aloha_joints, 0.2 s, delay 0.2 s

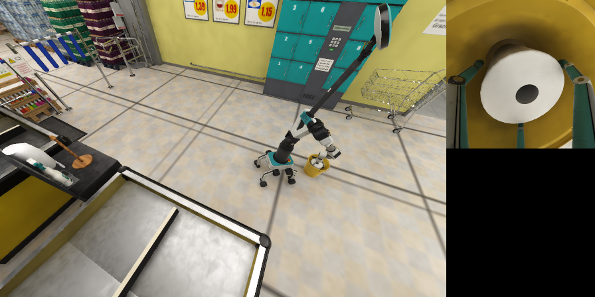R joints 64 9 -111 41 -119 27 -142, 579 -26 188, 25 10 -96, 91 33 27, 175, tips 0 -96 200, 84 49 200, -83 48 200. Torso joints 143. Base. Camera -862 -1077 1980, 6 64 -77, 100 -10 0
[1.112, 0.163, -1.938, 0.708, -2.071, 0.478, -2.476, 1.00, 0.000, -0.096, 0.200, 0.084, 0.049, 0.200, -0.083, 0.048, 0.200, 0.143, 0.000, 0.000, 0.000]

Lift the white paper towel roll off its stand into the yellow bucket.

[1.236, 0.281, -1.970, 1.044, -2.231, 0.611, -2.225, 1.00, 0.000, -0.096, 0.200, 0.084, 0.048, 0.200, -0.083, 0.048, 0.200, 0.143, 0.000, 0.000, 0.000]
